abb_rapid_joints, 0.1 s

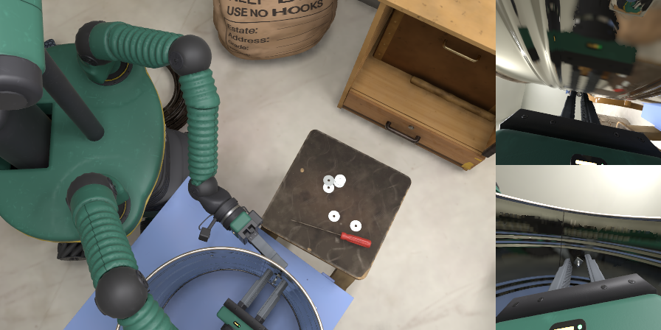R joints 65 49 7 95 71 97 16, 472 -404 803, 65 76 0, 71 -61 35, 32. L joints -23 57 45 100 3 -60 -130, 486 -371 802, 66 -75 -1, 2 3 -100, 13. Torso joints 355. Base. Camera 403 -496 2012, 2 29 -96, 100 -5 0
T_ROB_R: MoveAbsJ [64.7,48.7,7.4,95.1,71.3,96.7,15.6], vmax, fine, tool0;
T_ROB_R: g_MoveTo 32.1;
T_ROB_L: MoveAbsJ [-22.6,57.4,45.5,100.5,2.9,-59.8,-130.4], vmax, fine, tool0;
T_ROB_L: g_MoveTo 13.3;
Set_torso [354.6];
Set_base [0.0,0.0,0.0];

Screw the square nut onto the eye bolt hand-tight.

T_ROB_R: MoveAbsJ [66.8,49.3,10.3,94.8,69.8,95.6,-12.8], vmax, fine, tool0;
T_ROB_L: MoveAbsJ [-22.6,57.4,45.5,100.5,2.8,-59.7,-130.4], vmax, fine, tool0;
T_ROB_L: g_MoveTo 0.5;
Set_base [0.0,0.1,0.0];
